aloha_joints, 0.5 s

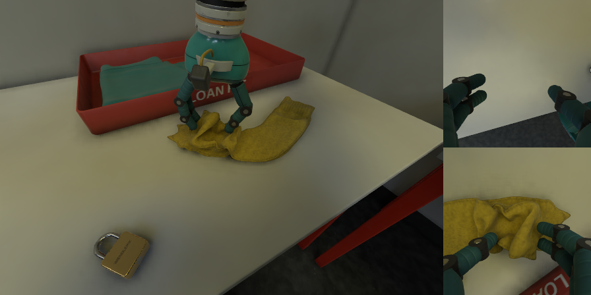R joints 81 68 -93 119 76 -61 33, 387 -212 844, 9 6 -99, 78 62 11, 49, tips 0 -33 145, 12 33 147, -12 33 147. L joints 60 64 -38 118 82 -97 119, 425 219 987, 15 -10 -98, -52 -85 1, 78, tips 0 48 146, 12 -47 147, -12 -47 147. Torso joints 487. Base. Head -40 45. Camera 170 -52 1047, 54 -46 -71, -64 -77 0
[1.044, 1.116, -0.663, 2.055, 1.426, -1.692, 2.083, 0.62, 0.000, 0.048, 0.146, 0.012, -0.047, 0.147, -0.012, -0.047, 0.147, 1.411, 1.189, -1.615, 2.083, 1.327, -1.066, 0.578, 0.39, 0.000, -0.033, 0.145, 0.012, 0.033, 0.147, -0.012, 0.033, 0.147, 0.487, 0.000, 0.000, 0.000, -0.699, 0.786]

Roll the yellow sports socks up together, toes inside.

[1.047, 1.117, -0.660, 2.058, 1.427, -1.694, 2.085, 0.62, 0.000, 0.048, 0.146, 0.012, -0.047, 0.147, -0.012, -0.047, 0.147, 1.543, 1.203, -1.583, 2.052, 1.577, -1.185, 0.472, 0.57, 0.000, -0.047, 0.145, 0.012, 0.046, 0.147, -0.012, 0.046, 0.147, 0.487, 0.000, 0.000, 0.000, -0.699, 0.785]
